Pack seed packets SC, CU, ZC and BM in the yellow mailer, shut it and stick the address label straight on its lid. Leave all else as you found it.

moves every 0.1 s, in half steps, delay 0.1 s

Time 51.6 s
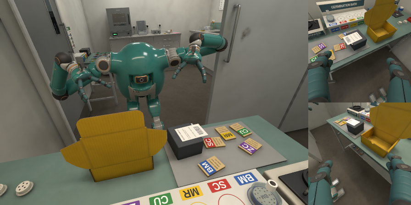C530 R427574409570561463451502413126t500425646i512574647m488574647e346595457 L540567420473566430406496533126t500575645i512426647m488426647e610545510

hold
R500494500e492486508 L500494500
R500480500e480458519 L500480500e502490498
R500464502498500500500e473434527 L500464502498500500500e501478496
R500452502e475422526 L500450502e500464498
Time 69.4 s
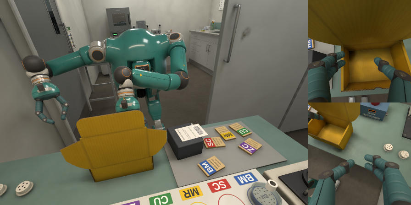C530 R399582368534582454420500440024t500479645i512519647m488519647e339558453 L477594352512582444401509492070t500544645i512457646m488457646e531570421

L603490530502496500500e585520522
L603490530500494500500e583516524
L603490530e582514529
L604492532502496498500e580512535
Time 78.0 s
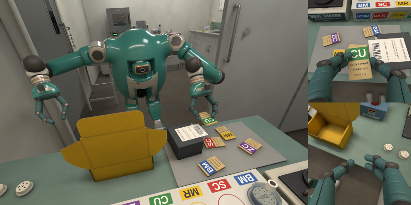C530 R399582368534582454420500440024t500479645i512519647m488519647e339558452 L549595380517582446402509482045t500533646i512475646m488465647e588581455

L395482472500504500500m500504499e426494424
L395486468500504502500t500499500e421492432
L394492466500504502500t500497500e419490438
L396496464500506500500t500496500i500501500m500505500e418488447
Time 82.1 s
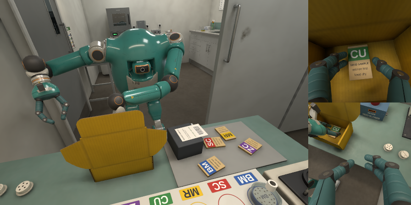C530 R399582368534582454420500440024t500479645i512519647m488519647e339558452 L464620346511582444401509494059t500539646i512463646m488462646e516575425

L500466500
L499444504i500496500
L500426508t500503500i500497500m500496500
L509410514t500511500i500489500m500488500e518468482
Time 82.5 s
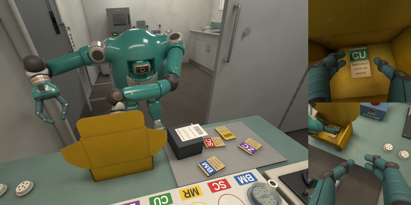C530 R399582368534582454420500440024t500479645i512519647m488519647e339558452 L464613347511582443401509494068t500543646i512458647m488459646e517573424

L525404519500496500500t500516500i500484500m500484500e531468481
L553426527502494502500m500487500
L582454535505492503500
L599474537504490501500
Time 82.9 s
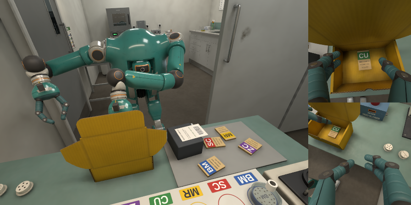C530 R398582368534582454420500440024t500479645i512519647m488519647e339558453 L469595351512582444401509492096t500558646i512444647m488444647e524568421

L602484536504490501500e585522512
L605492532504490501500e585518516
L608496523504490501500e581516521
L608500508505490503500e575512522
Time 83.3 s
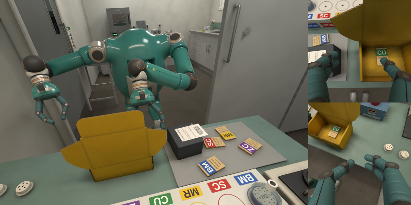C530 R399582368534582454420500440024t500479645i512519647m488519647e339558453 L492590359514584447401507486100t500560646i512442647m488442647e542573423

L609504494505488503500e570508521
L608512478504488501500e560502519
L603516465504490501500e551496517
L596520452504490501500e540490512
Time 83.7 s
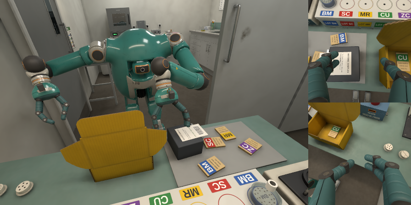C530 R399582368534582454420500440024t500479645i512519647m488519647e339558453 L515591358517586451403506478101t500560646i512442647m488442647e558575428

L590526445504490501500
L587524440502490502500
L583524440502490502500
L567520452502492502500
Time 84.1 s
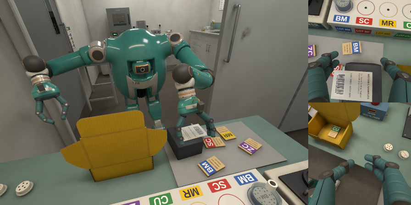C530 R399582368534582454420500440024t500479645i512519647m488519647e339558453 L535596346519587455404506471101t500560646i512442647m488442647e564573430

L545514465
L523506483500498500500
hold
hold
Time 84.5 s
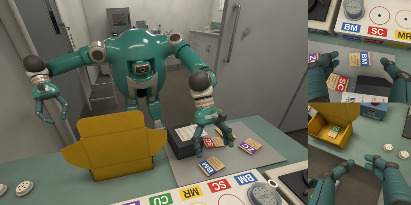C530 R399582368534582454420500440024t500479645i512519647m488519647e339558453 L546600339520588458406505467101t500560646i512442647m488442647e564570428

L498500500
hold
hold
L501518496t500499500i500501500m500501500
L504538491
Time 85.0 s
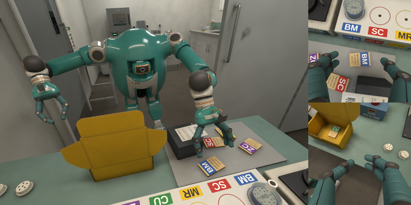C530 R399582368534582454420500440024t500479645i512519647m488519647e339558453 L546599339520588458406505467101t500560646i512442647m488442647e564570428

L508556488
L508560488498502500500e497516507
L504556491
L503546495
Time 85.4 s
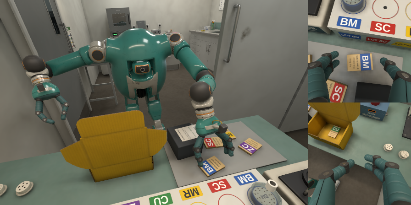C530 R399582368534582454420500440024t500479645i512519647m488519647e339558453 L547610336519588457406505468099t500559646i512443647m488443647e563573429

L502534498
L500526498500500498500t500496500i500503500m500503500
L500522500t500497500i500502500m500502500
L500520500i500503500m500503500
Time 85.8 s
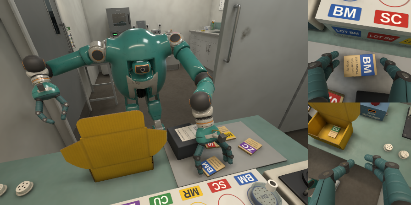C530 R399582368534582454420500440024t500479645i512519647m488519647e339558453 L548618335520588457405505468098t500558646i512443647m488443647e562576430

L500512500t500499500
Lt500495501i500505501m500505501
Lt500494501i500505501m500507501
Lt500493501
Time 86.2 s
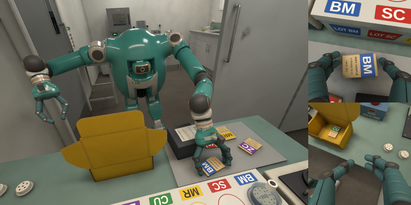C530 R399582368534582454420500440024t500479645i512519647m488519647e339558453 L548620335520588456405505468093t500556646i512446647m488444646e561577431

Lt500494500i500503500m500508501
Lt500494500
hold
Lt500494500i500502499m500509500
hold
Li500502500m500510501
Lt500493500i500502500m500510501
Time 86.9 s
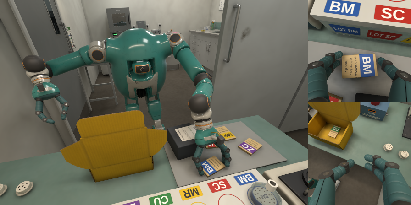C530 R398582368534582454420500440024t500479645i512519647m488519647e339558453 L547620335520588456405505468086t500552646i512453647m488445646e561577431

L502508502
L502504502
Lt500494500i500502500m500510500
L500504500i500502500m500510500
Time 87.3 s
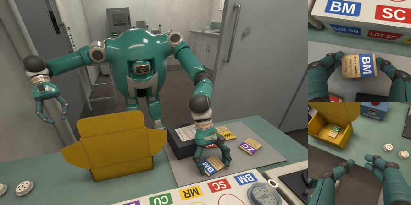C530 R399582368534582454420500440024t500479645i512519647m488519647e339558453 L548620335520588457406506468080t500548645i512454647m488447646e561577431

Lt500495500i500503500
Lt500494500i500503500m500509501
Lm500510501
Lt500494500i500502500
Li500502500m500511500
L500504500500500502500
hold
L500500500t500496500i500499500m500510500
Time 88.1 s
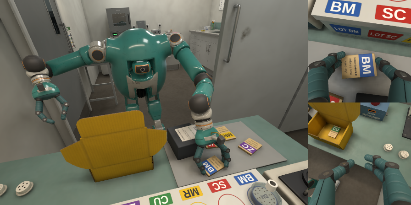C530 R399582368534582454420500440024t500479645i512519647m488519647e339558453 L548620335520588457406506468075t500546645i512459647m488449646e561576430

L500494500t500497500m500509501
L498482500t500498500i500498500m500508501
L498468500t500499500i500497500m500505500
L498452502t500499500i500497500
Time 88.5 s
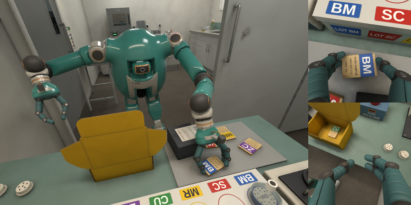C530 R399582368534582454420500440024t500479645i512519647m488519647e339558453 L548618335520588457405505468076t500547645i512458647m488450647e562576430

L499434504t500497500i500499500m500505500
L499430504t500494500i500501500m500506500e512470489
L499444504i500502500e510472490
L498464502
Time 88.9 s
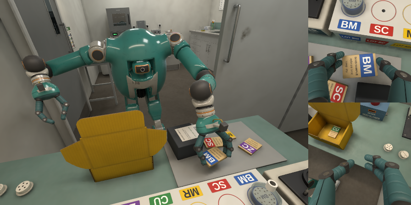C530 R399582368534582454420500440024t500479645i512519647m488519647e339558453 L547605336520588457405505468078t500548645i512456647m488451646e563571429

Lt500494500m500507500
L500498500
L500500500
Lt500496500m500506500
